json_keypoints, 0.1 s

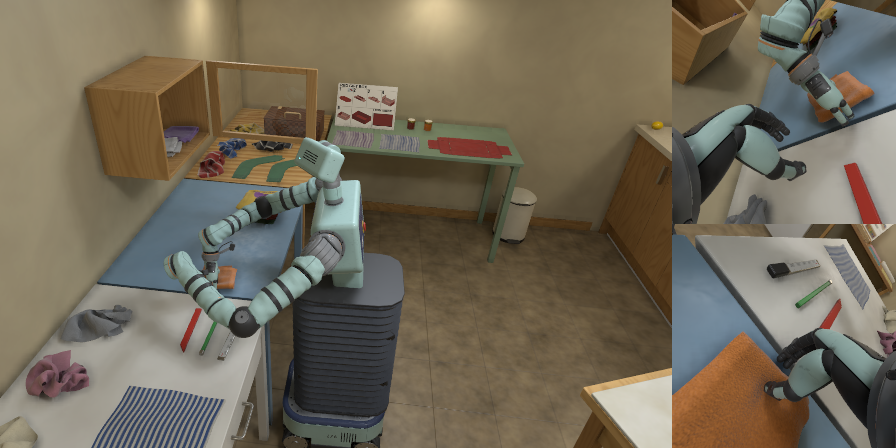R 489 55 19, 3 -24 -97, -9 97 -24, 31, tips 13 17 104, 17 61 105, 4 61 105. L 547 181 142, 5 -13 -99, -39 91 -14, 42, tips 12 -12 104, 18 -67 105, 4 -67 105. Base. Camera -15 1445 1227, 3 -84 -54, -100 -7 5
{"right": {"points": [485.6, 83.5, 135.3, 491.4, 30.2, 24.9, 486.7, 79.8, 12.6], "thumb": [12.6, 17.3, 104.3], "index": [17.4, 61.2, 105.5], "middle": [3.6, 61.3, 105.5]}, "left": {"points": [540.6, 196.7, 260.8, 534.6, 209.5, 137.6, 559.1, 152.8, 146.3], "thumb": [12.5, -11.8, 104.5], "index": [17.8, -66.6, 105.2], "middle": [3.6, -66.9, 105.1]}, "base": [0.0, 0.0, 0.000]}

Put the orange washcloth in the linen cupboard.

{"right": {"points": [486.3, 81.7, 133.7, 491.6, 33.0, 22.1, 487.7, 73.7, 12.1], "thumb": [12.6, 21.3, 104.3], "index": [17.4, 55.2, 105.5], "middle": [3.6, 55.3, 105.5]}, "left": {"points": [540.9, 196.6, 260.7, 534.8, 209.5, 137.5, 559.4, 152.6, 146.2], "thumb": [12.6, -11.5, 104.5], "index": [17.9, -67.3, 105.4], "middle": [3.4, -67.1, 105.0]}, "base": [0.0, -0.1, 0.000]}
